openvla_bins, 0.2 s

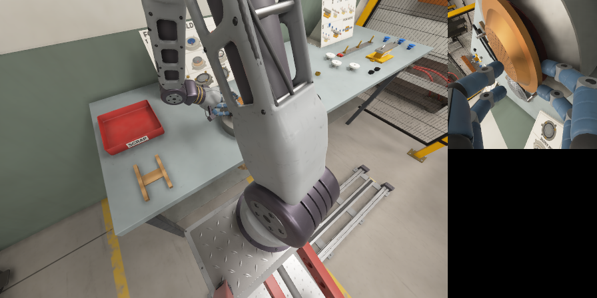R 30 -182 619, 74 1 68, -64 34 69, 44, tips 18 -30 147, 18 30 147, -18 27 147, -18 -30 146. Base. Camera 490, 0 -57 -82

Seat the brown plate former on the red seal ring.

128 128 132 105 118 132 97 128 128 128 128 128 128 128 128 128 128 128 128 128 128 128
